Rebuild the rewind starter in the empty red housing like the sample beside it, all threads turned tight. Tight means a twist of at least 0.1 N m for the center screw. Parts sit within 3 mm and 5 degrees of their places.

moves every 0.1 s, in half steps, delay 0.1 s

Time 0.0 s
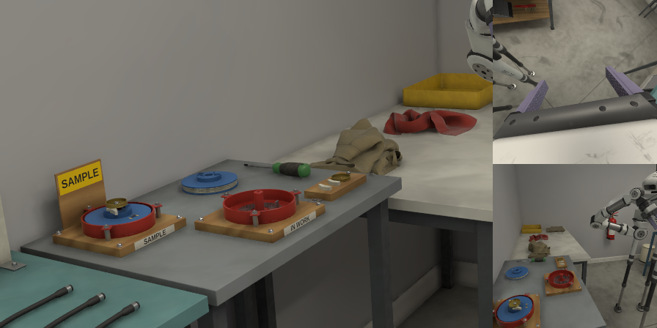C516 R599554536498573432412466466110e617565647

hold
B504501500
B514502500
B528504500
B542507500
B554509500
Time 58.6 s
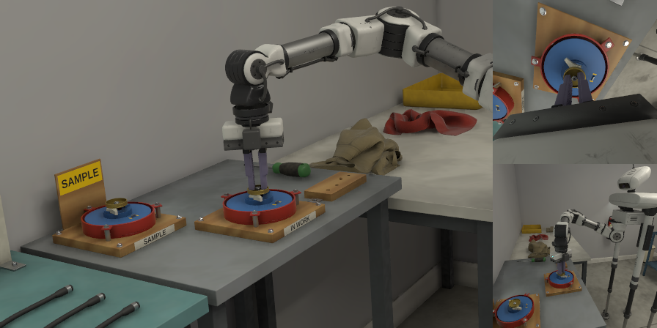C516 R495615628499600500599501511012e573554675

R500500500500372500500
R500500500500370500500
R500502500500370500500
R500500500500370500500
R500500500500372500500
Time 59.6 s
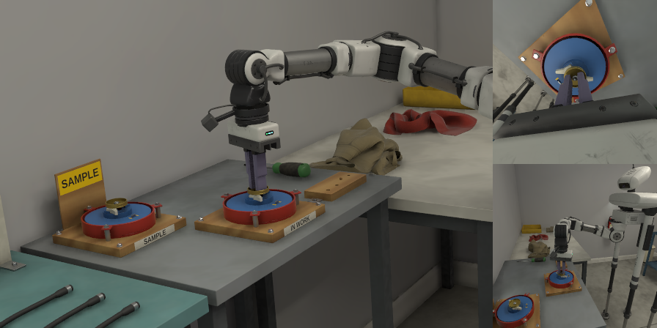C516 R495615628499600500430499571012e570567678

R500500500500370500500
R500500500500370500500
R500500500500370500500
R500500500500372500500
R500500500500372500500
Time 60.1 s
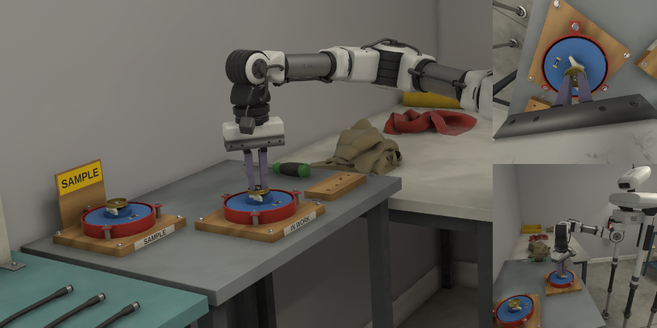C516 R495615628499600500405499468012e570571678

R500502500500372500500
R500500500500370500500
R500500500500370500500e499492498
R500500500500370500500
R500500500500372500500
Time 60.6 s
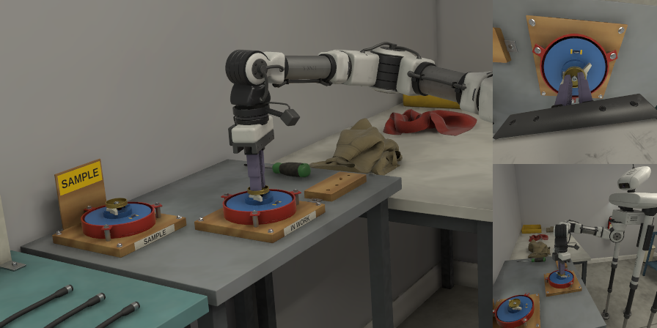C516 R495615628499600500488500401012e570572678

R500500500500380500495
R500500500500420500500
hold
hold
R501500498500500500500
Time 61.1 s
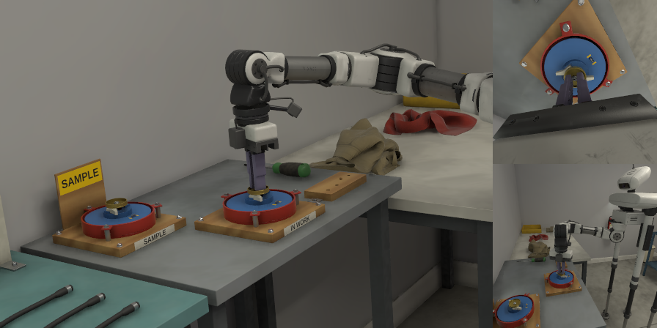C516 R495615629499600500544500410009e569574678

hold
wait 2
R501500498500550500500
R501500498500600500500
R501500498500628500500
R500500500500628500500
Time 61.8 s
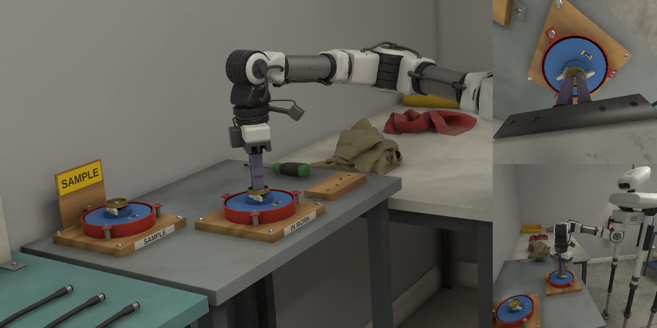C516 R495615629499600500491500400009e570571678

R500500500500630500500
R500500500498630499500
R500500500498630499500
R500500500500628500500
R500500500500628500500
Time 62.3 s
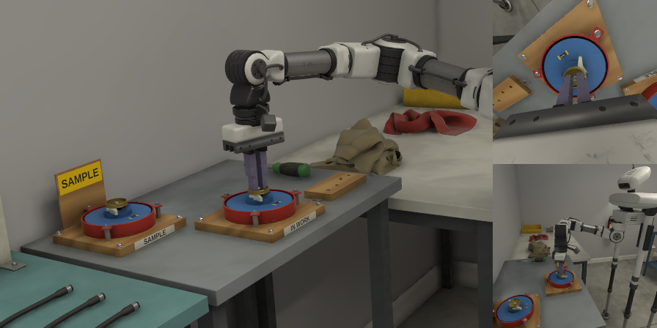C516 R495616628499600500407499464009e570567678

R500500500500630500500
R500500500500630500500
R500500500500630500500
R500500500500628500500
R502500501500628500500
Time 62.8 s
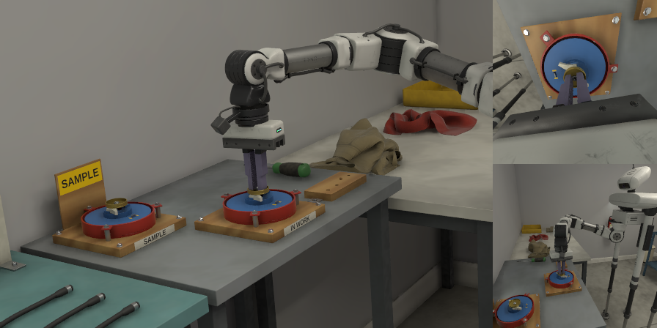C516 R495616628499600500427500569009e572561677

R502500501501630498500
R502500501501630498500
R502500501500630500500
R502500501500628500500e504480495
R502500499501628498500e500500500
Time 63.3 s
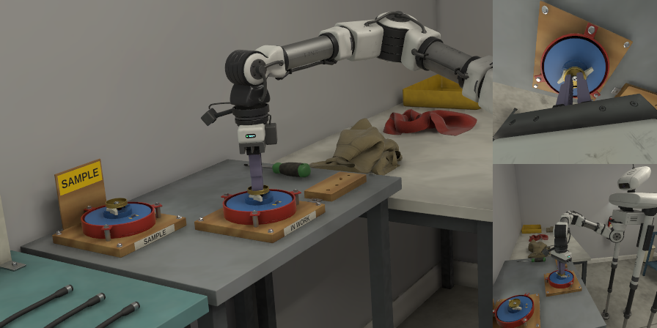C516 R495616628499600499530501595009e573555675

R502500499501628498500
R501500498501630498500e496504499
R500500500500630500500e498506501
R500500500500628500500
R500500500500628500500e499504502
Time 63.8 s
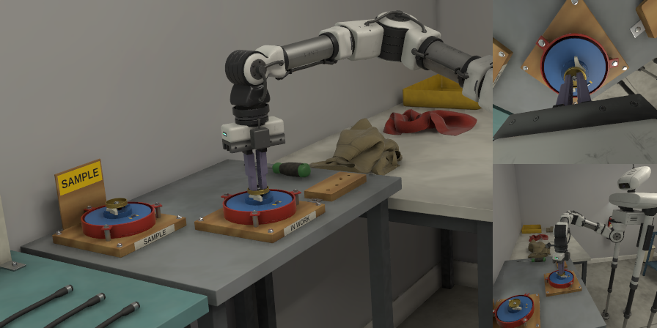C516 R495616628499600499599501515009e573554675

R500500500501628498500
R500500500500622500503
R500500500500580500500e502486494
R500500500500526500500
R500500500500456500500
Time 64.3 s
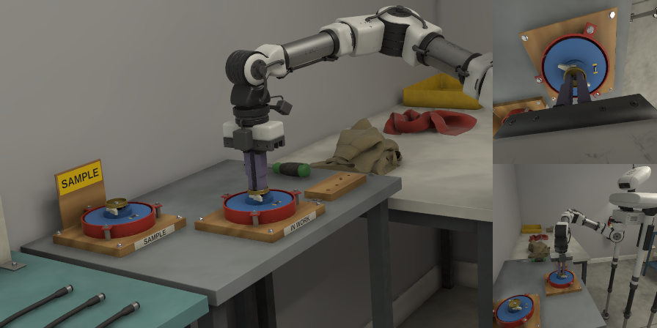C516 R495616628499600500580501440009e573553675

R501500498500404500500
R501500498500376500500
R500502500500372500500
R500502500500370500500
R500500500500370500500
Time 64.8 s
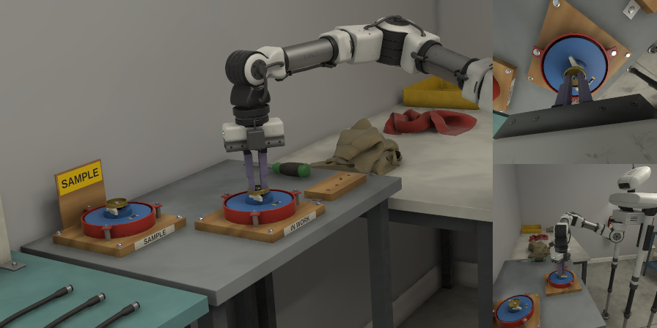C516 R495616628499600500594501533012e572559676

R500500500500372500500
R500500500500372500500
R500500500500370500500e494530505
R500500500500370500500
R500500500500372500500
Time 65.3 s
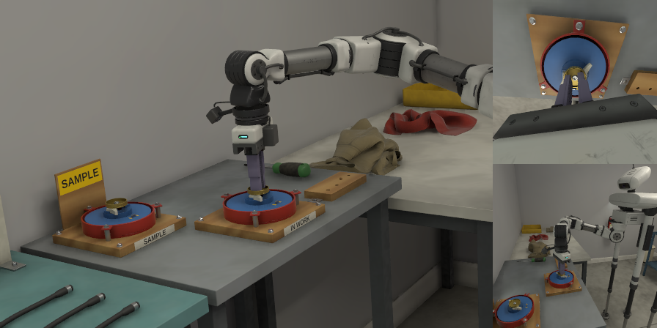C516 R495616628500600500511500599012e571566677

R500500500500372500500
R500500500500370500500
R500500500500370500500
R500500500500372500500
R500500500500372500500
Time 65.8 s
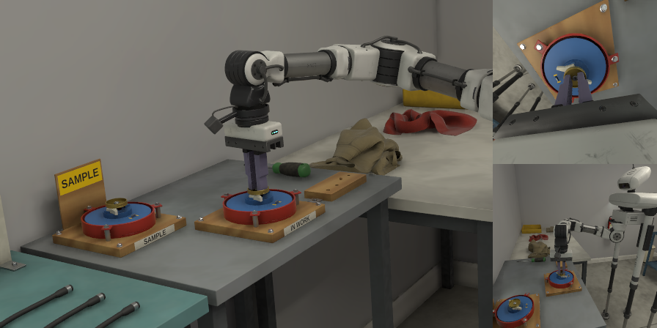C516 R495616628499600500416499554012e570570678

R500500500500370500500
R500500500500370500500
R500500500500372500500
R500500500500372500500
R500500500500370500500e502494501
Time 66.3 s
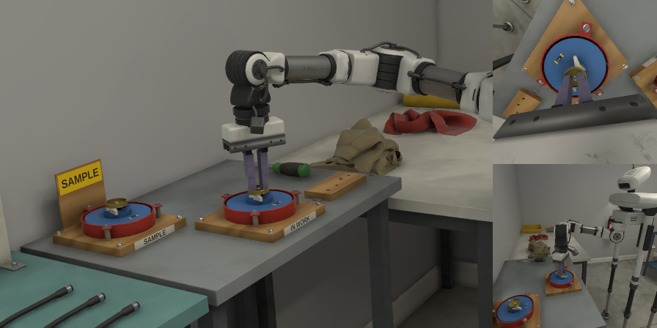C516 R495616629499600500415499448012e569573678

R500500500500370500500
R500500500500372500500
R500500500500372500500
R500500500500370500500
R501500498501378498495
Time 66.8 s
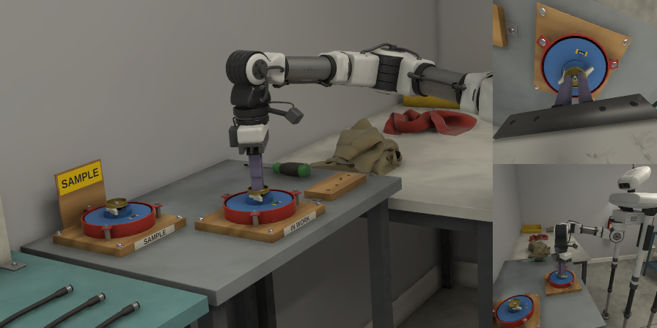C516 R495616629499600500510500400012e569574678

R501502498501420498500
R498500499
hold
hold
R501500498499500502500
hold
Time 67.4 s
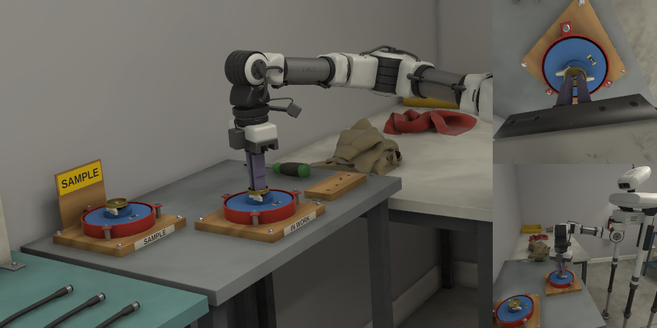C516 R495616629500600500544500410009e569574678

hold
R501500498500550500500
R501500498500600500500
R501500498500628500500
R501500498498630499500
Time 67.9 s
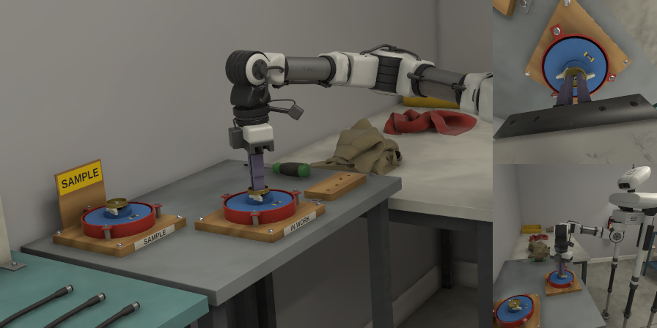C516 R495616629499600500503500400009e569573678

R501500498498630499500
R500500500500630500500
R500500500500628500500
R500500500500628500500
R500500500500630500500
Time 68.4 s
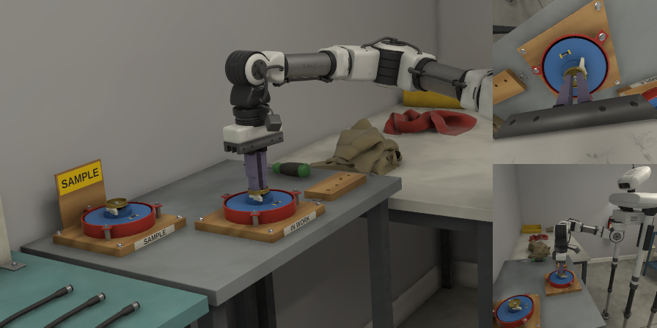C516 R495616628499600500411499454009e570568678

R500500500500630500500
R500500500500630500500
R500500500500628500500
R502500501500628500500
R502500501500630500500e501484496
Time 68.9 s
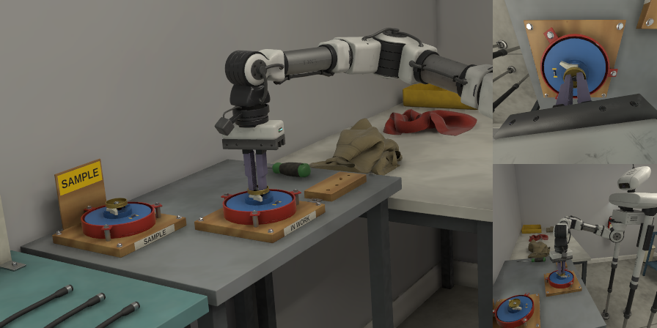C516 R495616628499600500420499560009e571563677

R502500501501630498500
R502500501501628498500
R502500501500628500500
R502500499500630500500
R502500499501630498500
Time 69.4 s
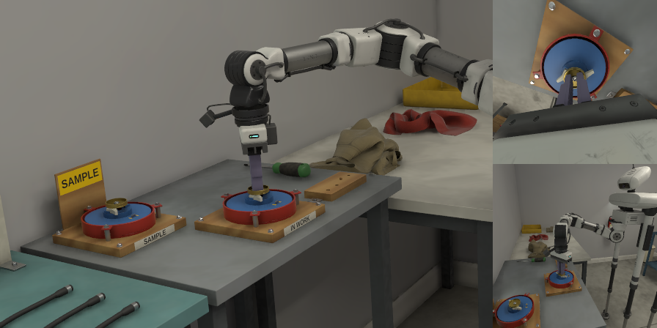C516 R495616628499600500519501598009e572557676

R502500499501628498500
R502500499500628500500e501496498
R502500499500630500500
R502500499498630499500e499506502
R501500498501628498500e498506501
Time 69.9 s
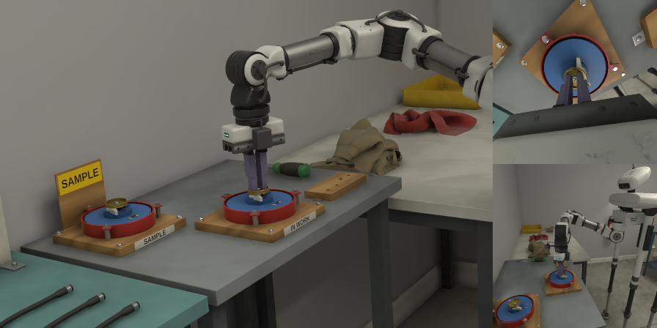C516 R495616629499600500597501525009e573554675

R501500498501628498500
R501500498500620500503
R501500498500580500500
R501500498498526499500
R501500498498456499500
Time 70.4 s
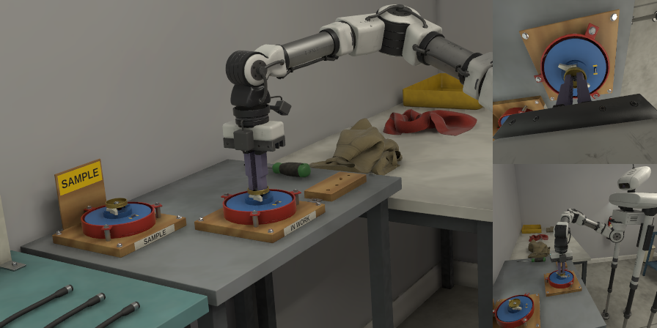C516 R495616628499600500580501440012e573552674

R499500502500404500500
R499500502500376500500e495536511
R500500500500372500500
R500500500500370500500
R500500500500370500500
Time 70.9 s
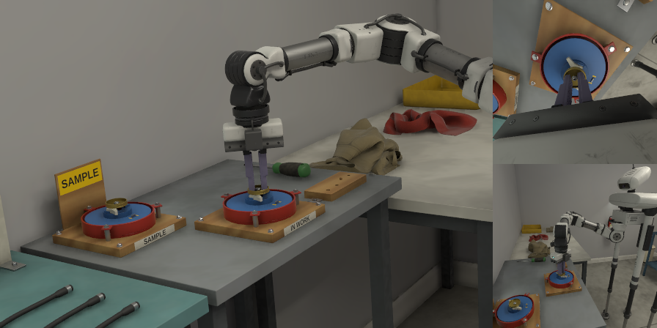C516 R495616628499600500598501522012e572559676

R500500500500370500500
R500502500500372500500
R500500500499372502500
R500500500500372500500
R500500500500370500500
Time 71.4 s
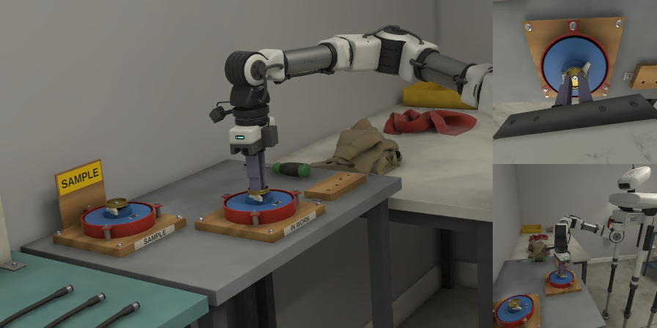C516 R495616628499600500523500597012e571565677

R501500498500370500500
R500500500500372500500
R500500500500372500500
R500500500500370500500
R500500500500370500500e494522500
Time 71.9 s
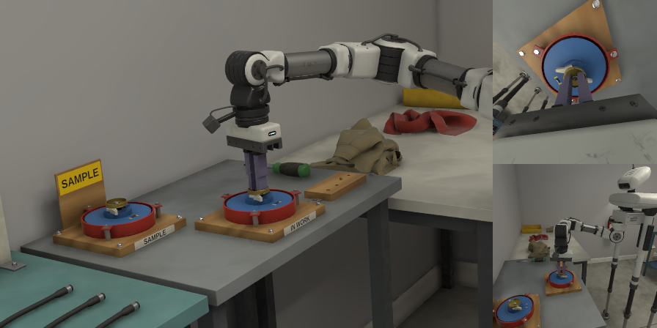C516 R495616628499600500422500563012e570569678

R498500499500372500500
R500500500500372500500
R500500500500370500500
R500500500500370500500
R501500498500370500500
